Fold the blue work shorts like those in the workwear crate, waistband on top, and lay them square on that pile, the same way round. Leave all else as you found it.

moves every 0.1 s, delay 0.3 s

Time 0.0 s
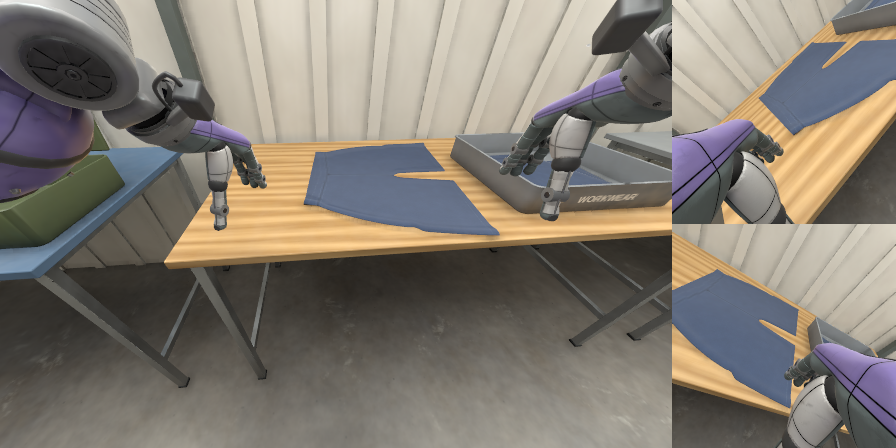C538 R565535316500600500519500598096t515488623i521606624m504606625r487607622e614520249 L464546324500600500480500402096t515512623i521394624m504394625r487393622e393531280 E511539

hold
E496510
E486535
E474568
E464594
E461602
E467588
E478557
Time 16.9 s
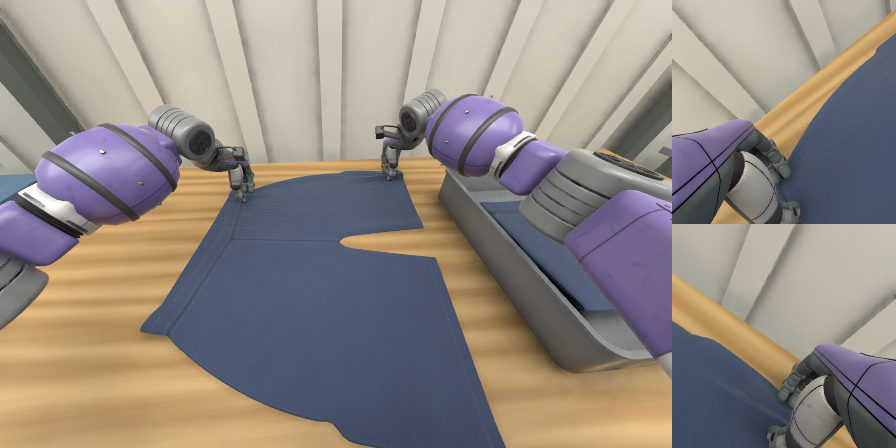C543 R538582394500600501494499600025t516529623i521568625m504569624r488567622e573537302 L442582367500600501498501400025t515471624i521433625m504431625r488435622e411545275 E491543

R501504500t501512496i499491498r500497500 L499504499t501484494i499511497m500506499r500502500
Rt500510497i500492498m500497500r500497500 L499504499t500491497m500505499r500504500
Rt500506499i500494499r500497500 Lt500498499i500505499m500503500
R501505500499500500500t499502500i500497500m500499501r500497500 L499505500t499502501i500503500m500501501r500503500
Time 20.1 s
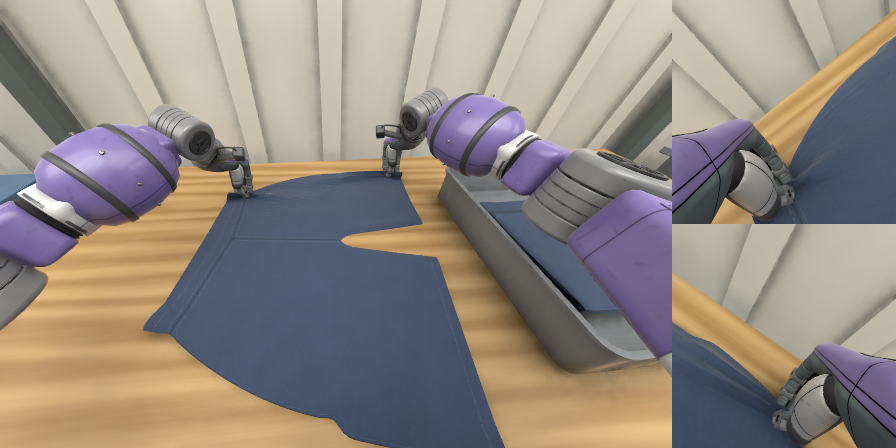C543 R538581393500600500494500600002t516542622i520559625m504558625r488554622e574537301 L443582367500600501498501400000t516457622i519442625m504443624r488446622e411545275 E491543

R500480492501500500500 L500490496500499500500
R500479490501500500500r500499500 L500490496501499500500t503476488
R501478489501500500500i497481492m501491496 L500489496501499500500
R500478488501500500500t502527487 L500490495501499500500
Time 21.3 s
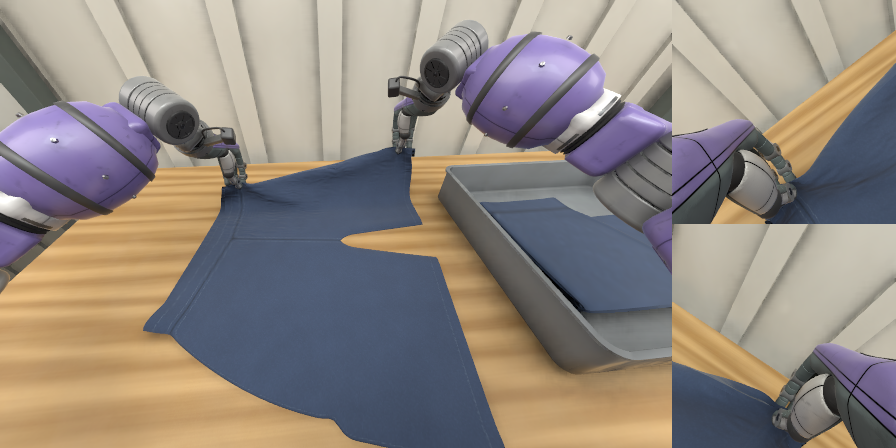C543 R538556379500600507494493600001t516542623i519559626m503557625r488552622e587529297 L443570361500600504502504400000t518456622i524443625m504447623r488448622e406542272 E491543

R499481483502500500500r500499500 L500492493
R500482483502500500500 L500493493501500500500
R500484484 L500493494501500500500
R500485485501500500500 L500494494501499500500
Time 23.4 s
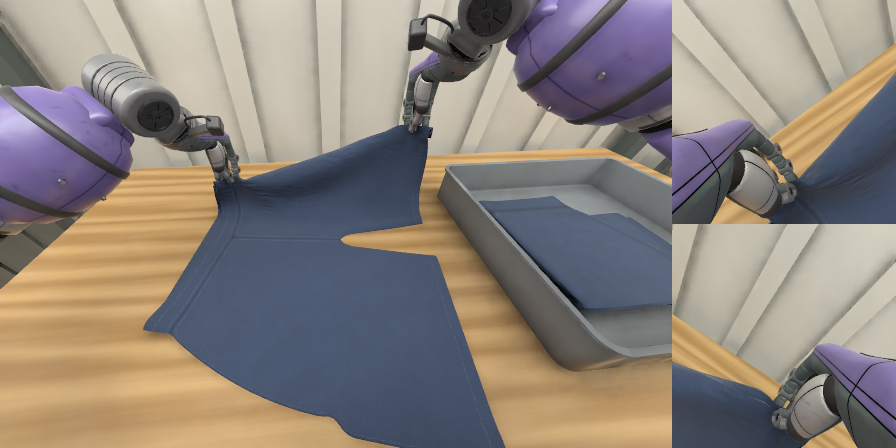C543 R538538362500599514494486599001t517542623i521559626m504557626r488551622e596522290 L443563354500600508504508400000t519456622i525443625m504447623r488448622e401540267 E491543

B447535474
B443536473
B444536473
B446534474
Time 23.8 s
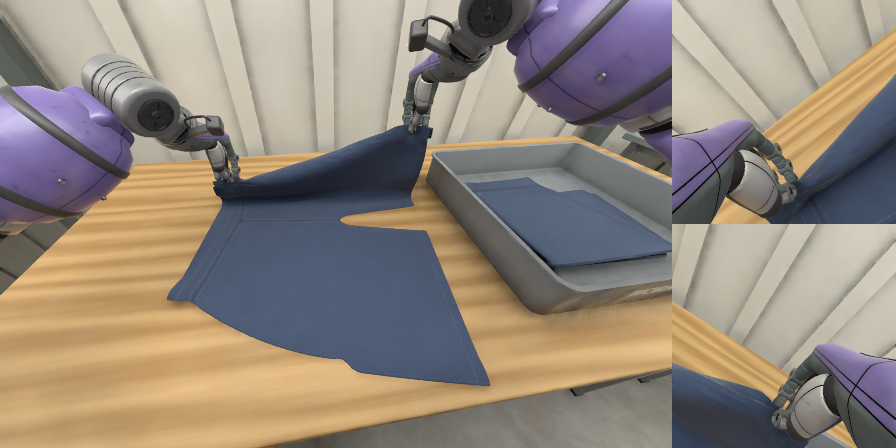C543 R538538362500599514493486599001t517542623i521559626m504557626r488551622e597522290 L443563354500600508504508400000t519456622i525443625m504447623r488448622e401540268 E491543

B451532476
B457528479
B466522483
B474516488
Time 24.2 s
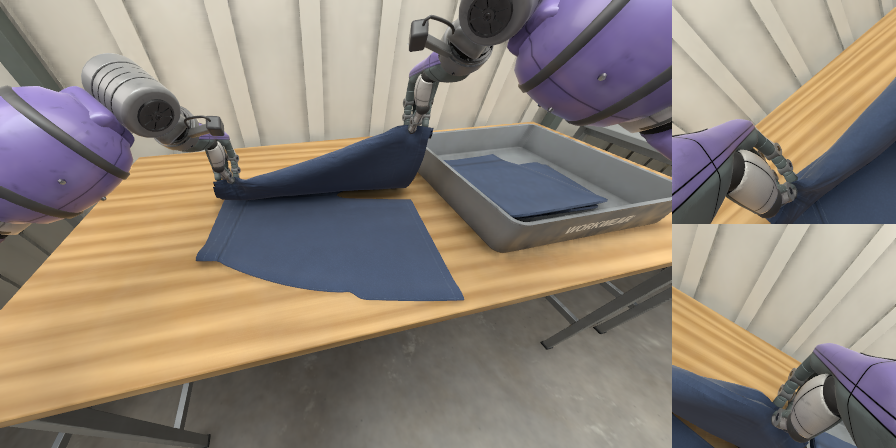C543 R538538362500599515493485599001t517542623i521559626m504557626r488551622e597523290 L443563354500600509504509400000t519456622i525443625m504448623r488448622e401540268 E491543

B486509494
hold
hold
hold
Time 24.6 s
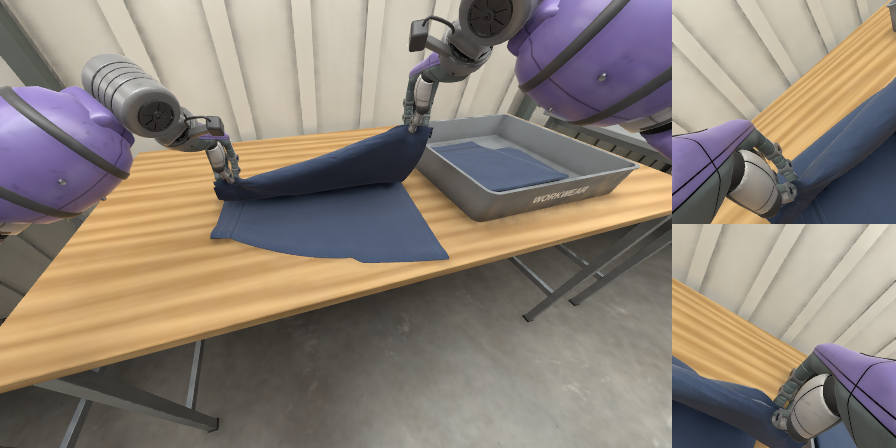C543 R538537362500599515493485599001t517542623i521559626m504557626r488551622e597523291 L443563354500600509504509400000t519456622i525443625m504448623r488448622e401540268 E491543

hold
hold
hold
hold
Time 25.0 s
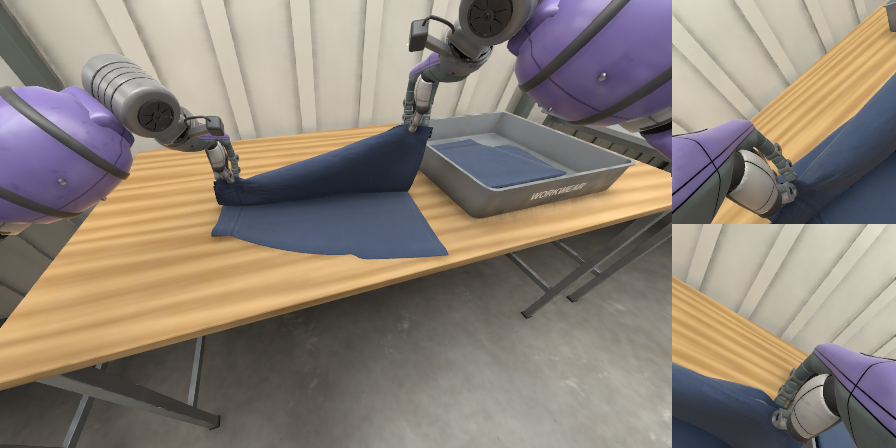C543 R538538362500599514493486599001t517542623i521559626m504557626r488551622e597522290 L443563354500600509504509400000t519456622i525443625m504448623r488448622e401540267 E491543

hold
hold
hold
hold
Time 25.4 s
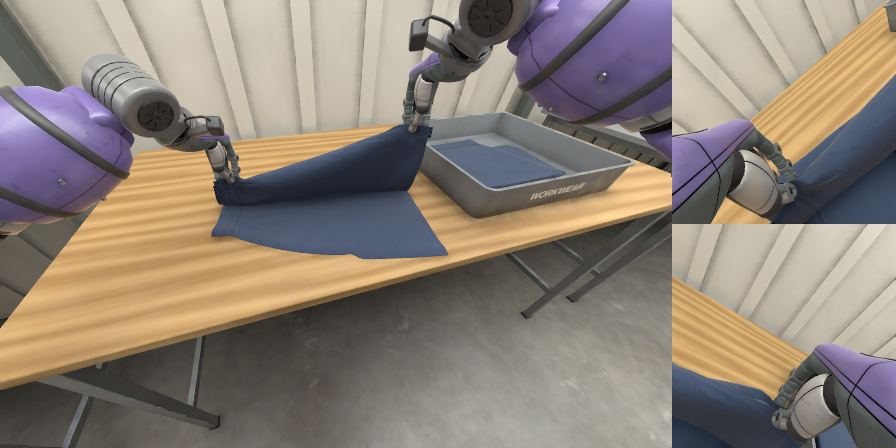C543 R538538362500599514493486599001t517542623i521559626m504557626r488551622e597522290 L443563354500600509504509400000t519456622i525443625m504448623r488448622e401540268 E491543

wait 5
R501503496 L500501498502500500500
R501506491501500500500 L501501496504499500500
R502509488 L501502495506499500500
R502510487501500500500 L501502495506499501500
R502512486501499501500 L500503495507498501500
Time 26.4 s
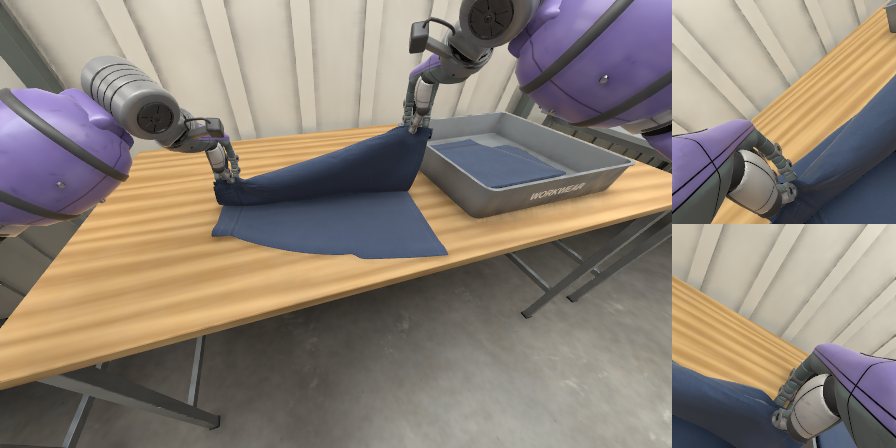C543 R538538361500599515493485599001t517542623i521559626m504557626r488551622e597523290 L443563354500599510504510401000t519456622i525443625m504448623r488448622e401541267 E491543

R503513485502499501500 L501503494507498500500
R503514484 L501504493508498500500
R502515483502500500500 L501505493509498501500
R502517484503500500500 L501506493509498501500
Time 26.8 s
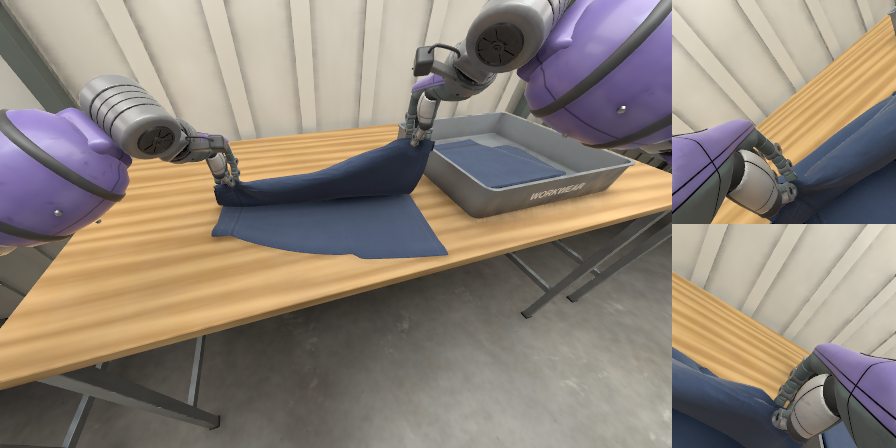C543 R539543356499599517493483598001t517542623i521559626m504557626r488551622e601525287 L443564352499598520507520402000t519456622i525443625m504448623r488448622e398543264 E491543

R503518484503499500500 L501506493509498501500r500501500
R503519484503499501500 L501507493509498501500
R502519484503500501500 L501507494509498501500
R502520485503500500500 L501507494508498501500
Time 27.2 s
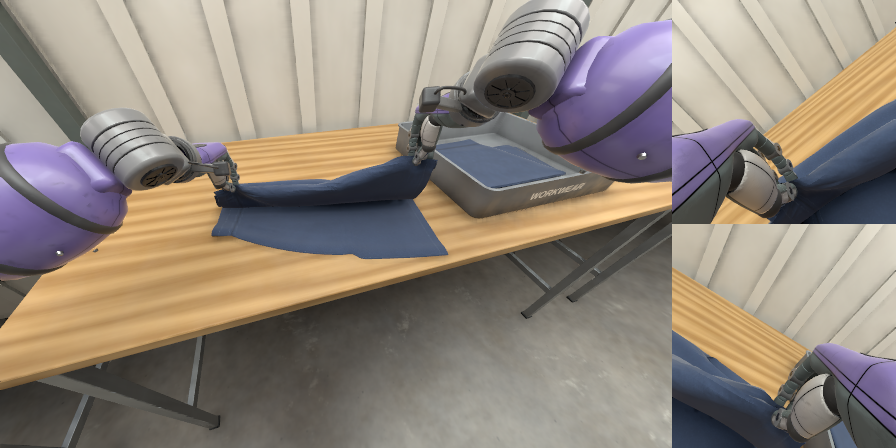C543 R540549349499598521492479598001t517542623i521559626m504557626r488551622e606528282 L444566350497595532509532406000t519456622i525443625m504448623r488448622e396547260 E491543

R502519486503499500500 L501507494508498501500
R502520486503499500500 L501508494508498501500
R502520487504500501500 L501508494508499501500i495519492
R502521488504500501500 L501509495508499501500e497508491
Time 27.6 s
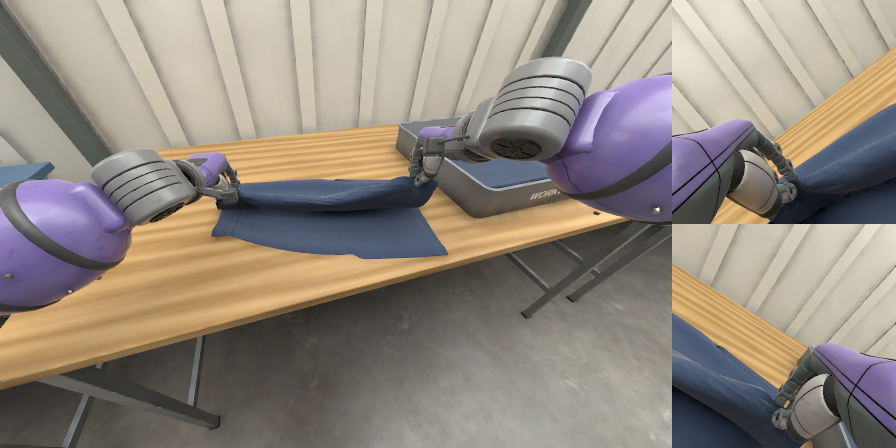C543 R541557343498597525492475596001t517542623i521559626m504557626r488551622e611531276 L444568348494590543511543411000t519455622i525443625m504448623r488449622e394551255 E491543

R502519489504500500500 L501508495508499501500
R502518490504500500500 L500508496507498501500
R501517491504500500500 L500508496506498501500
R502516492503500500500 L500508496505499501500
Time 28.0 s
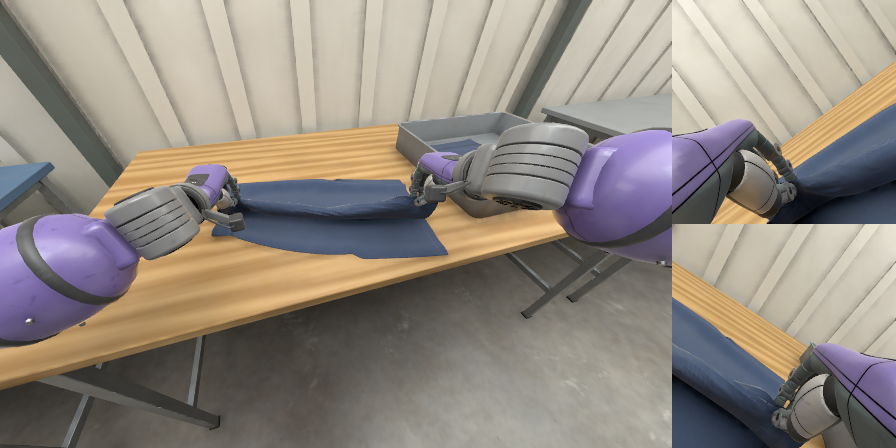C543 R542565338497595531492469595000t517543623i521559626m504557626r488551622e615534271 L444571346492584553512554417000t518455622i524442625m504448623r488449622e393555252 E491543

R501515493503499500500 L500507497505499501500
R501514494503499500500 L500506498505499501500
R501511496503500501500 L501506498504499500500m501505498
R501507498
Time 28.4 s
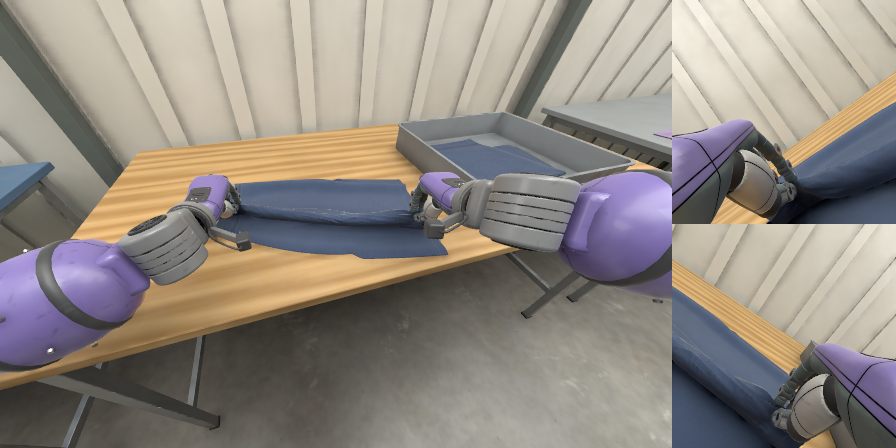C543 R542572334497593536492464593000t517543623i521559626m504557626r488551622e617537267 L444574344490579560513561422000t518455622i524442626m504448623r488449622e393559249 E491543

hold
L500500500
hold
hold
